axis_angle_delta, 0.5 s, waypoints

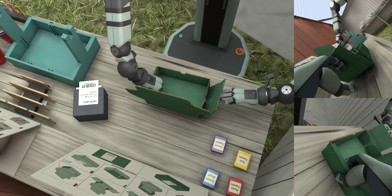R 515 -102 26, 3 -15 -99, -22 96 -15, 4, tips 15 31 104, 21 49 104, 4 46 103, -9 37 47. L 492 178 81, 17 -54 -82, -25 78 -57, 44, tips 13 -11 104, 20 -68 105, 6 -67 106, -8 -34 56. Base. Camera 920 149 1111, -30 -22 -93, -36 93 -10

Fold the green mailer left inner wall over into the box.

right position: 0.0 0.2 -0.1; rotation: -1.00 0.04 0.00 6.0; gripper: 0.0; thumb: -0.1 2.8 -1.5; index: -0.5 -1.4 -0.6; middle: 0.0 -0.8 -0.4; ring: 0.0 0.0 0.0
left position: 0.4 -4.1 0.4; rotation: -0.24 -0.06 -0.97 5.5; gripper: 4.4; thumb: 0.0 -0.1 0.0; index: 0.0 -0.1 0.0; middle: -0.1 -0.2 -0.1; ring: 0.0 0.0 -0.1
base: 0.0 0.0 0.0
